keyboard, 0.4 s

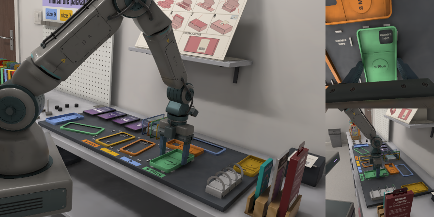R 75 423 952, 0 100 0, 79 0 -61, 79. Base. Camera 1223, 2 26 96, 100 -9 0

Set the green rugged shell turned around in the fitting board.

> f1 z15
